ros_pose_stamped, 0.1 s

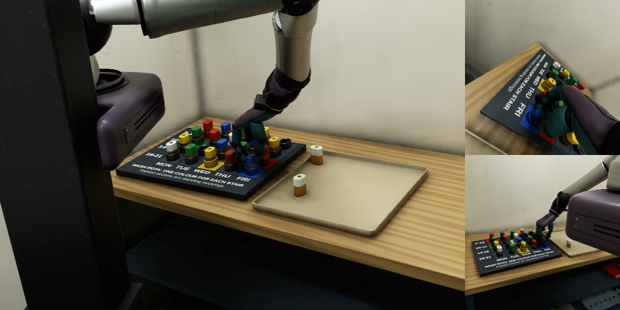R 464 -177 61, 0 0 -100, 34 94 0, 15, tips 15 32 124, 23 62 125, 6 62 125, -10 43 56, -22 42 51. Camera -842 -457 629, 90 22 -39, 20 -97 -9
pose: {position: {x: 0.4639, y: -0.1773, z: 0.0611}, orientation: {x: -0.172, y: -0.985, z: 0.000, w: 0.001}}
gripper: {position: 0.0149}
thumb: {thumb_x: 0.0150, thumb_y: 0.0320, thumb_z: 0.1242}
index: {index_x: 0.0234, index_y: 0.0622, index_z: 0.1249}
middle: {middle_x: 0.0065, middle_y: 0.0616, middle_z: 0.1250}
ring: {ring_x: -0.0105, ring_y: 0.0433, ring_z: 0.0555}
little: {little_x: -0.0221, little_y: 0.0420, little_z: 0.0505}

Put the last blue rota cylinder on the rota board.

pose: {position: {x: 0.4634, y: -0.1770, z: 0.0590}, orientation: {x: -0.172, y: -0.985, z: 0.001, w: 0.001}}
gripper: {position: 0.0000}
thumb: {thumb_x: 0.0151, thumb_y: 0.0444, thumb_z: 0.1202}
index: {index_x: 0.0227, index_y: 0.0580, index_z: 0.1238}
middle: {middle_x: 0.0055, middle_y: 0.0547, middle_z: 0.1220}
ring: {ring_x: -0.0107, ring_y: 0.0436, ring_z: 0.0554}
little: {little_x: -0.0217, little_y: 0.0420, little_z: 0.0504}
